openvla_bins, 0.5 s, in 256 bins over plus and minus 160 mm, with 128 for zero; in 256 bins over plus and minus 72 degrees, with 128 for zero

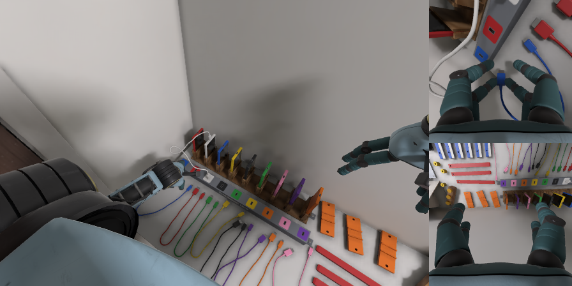R 320 70 386, 0 63 78, -82 -44 36, 112, tips 19 -66 131, 19 66 131, -19 66 131, -19 -66 131. L -143 123 803, -2 15 99, 1 99 -15, 30, tips 19 28 131, 19 -18 131, -19 -13 131, -19 15 131. Base. Camera 771, 0 -63 -78

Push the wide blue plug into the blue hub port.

128 128 128 128 128 128 255 128 128 128 128 128 128 128 128 128 128 128 128 137 106 142 102 122 175 69 128 128 128 128 128 128 128 128 128 128 128 128 128 128 128
